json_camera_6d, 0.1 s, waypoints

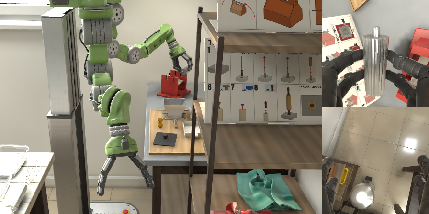R -102 233 1103, 12 99 -10, -96 9 -28, 126, tips 18 -74 147, 18 74 147, -18 74 147, -18 -74 147. L 149 -220 2234, 46 88 8, -77 36 53, 28, tips 18 21 145, 18 -22 145, -18 -22 145, -18 22 145. Base. Camera 869, 2 -92 -40
{"right": {"position": [-0.102, 0.233, 1.103], "rotation": [0.268, -0.126, -0.955, -0.956, 0.090, -0.280], "gripper": 0.126, "thumb": [0.018, -0.074, 0.147], "index": [0.018, 0.074, 0.147], "middle": [-0.018, 0.074, 0.147], "ring": [-0.018, -0.074, 0.147]}, "left": {"position": [0.149, -0.220, 2.234], "rotation": [-0.437, 0.306, -0.846, -0.770, 0.359, 0.527], "gripper": 0.028, "thumb": [0.018, 0.021, 0.145], "index": [0.018, -0.022, 0.145], "middle": [-0.018, -0.022, 0.145], "ring": [-0.018, 0.022, 0.145]}, "base": [0.000, 0.000, 0.000]}

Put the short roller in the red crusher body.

{"right": {"position": [-0.103, 0.233, 1.103], "rotation": [0.268, -0.125, -0.955, -0.956, 0.090, -0.280], "gripper": 0.126, "thumb": [0.018, -0.074, 0.147], "index": [0.018, 0.074, 0.147], "middle": [-0.018, 0.074, 0.147], "ring": [-0.018, -0.074, 0.147]}, "left": {"position": [0.100, -0.232, 2.291], "rotation": [-0.512, 0.327, -0.794, -0.675, 0.418, 0.608], "gripper": 0.014, "thumb": [0.018, -0.014, 0.125], "index": [0.018, 0.026, 0.113], "middle": [-0.018, 0.026, 0.113], "ring": [-0.018, -0.027, 0.113]}, "base": [0.000, 0.000, 0.000]}
